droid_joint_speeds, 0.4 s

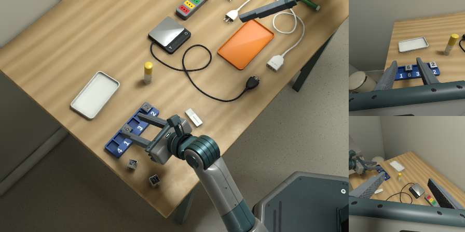R joints 62 66 -20 141 -110 94 48, 545 -339 374, 82 14 -56, 18 -98 3, 128. L joints 42 5 -37 94 -161 68 14, 783 -62 95, 72 -43 -55, -52 -86 0, 57. Torso joints 759. Camera 690 512 1409, -1 -43 -90, -99 -11 6

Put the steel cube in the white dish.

[0.00, 0.00, 0.00, 0.00, 0.00, 0.00, 0.00, 0.00, -0.01, -0.06, -0.04, -0.33, 0.00, -0.29, -0.08, 0.62, 0.000]
